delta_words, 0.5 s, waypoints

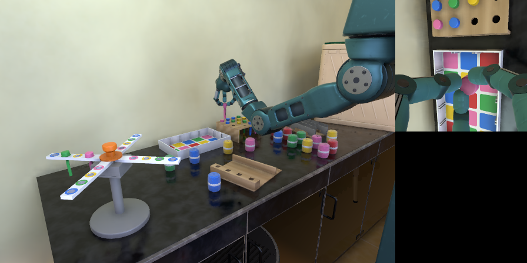R 120 258 1192, 0 87 49, 0 49 -87, 13, tips 0 -8 147, 15 9 151, -16 9 151. Base. Camera 475, -1 32 95, 100 4 0

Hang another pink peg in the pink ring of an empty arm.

R left 100 up 43 near 170 ccw 8 close 13t500500500i486492493m513493493 B500500500
